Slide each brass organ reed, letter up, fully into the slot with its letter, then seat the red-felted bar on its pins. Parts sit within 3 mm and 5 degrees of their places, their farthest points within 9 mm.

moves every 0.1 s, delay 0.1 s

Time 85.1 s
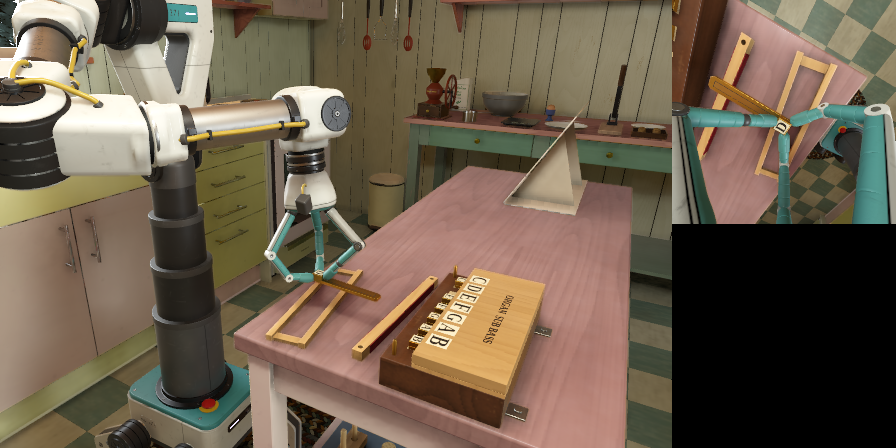C521 R500593429510599493415512552019t500484665i514508666m487508666e423523379

R558500531
R556507530
R548514525
R535520518
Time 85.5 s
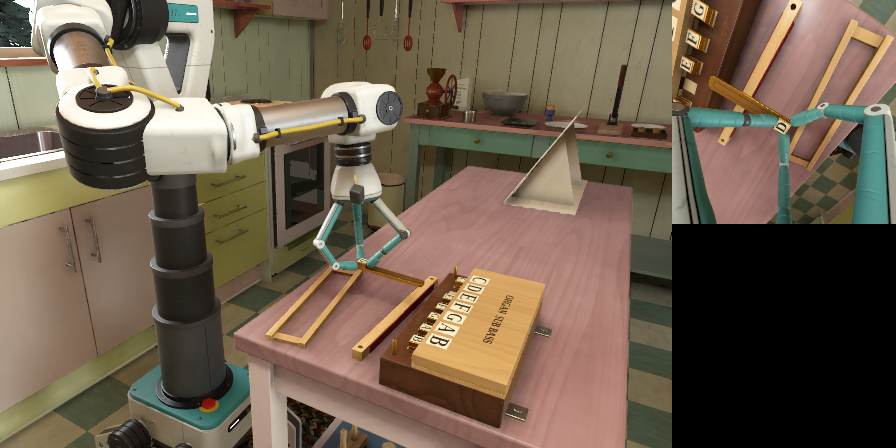C521 R518595439510599494414512550019t500484665i514508666m487508666e441526389

R522519511
hold
R504507503
hold
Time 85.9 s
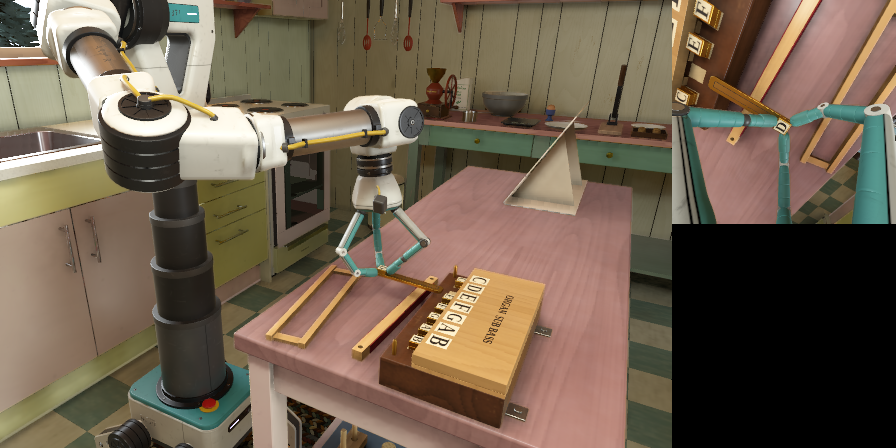C521 R523599441510599493414512550019t500484665i514508666m487508666e445528393

hold
hold
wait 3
R499500501t500507496i489495494
hold
